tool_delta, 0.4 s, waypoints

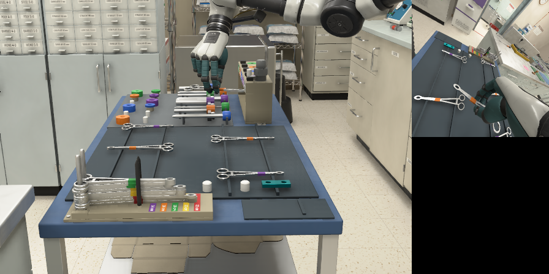R 20 284 1287, 0 100 -1, -41 0 -91, 6, tips 15 37 124, 24 58 125, 6 59 125, -10 43 56, -22 42 51. Base. Camera 426, 0 31 95, 100 1 0

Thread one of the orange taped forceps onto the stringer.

R501500500500500500494t502515494i499493498m500491496r500501499l501499501 B499490548
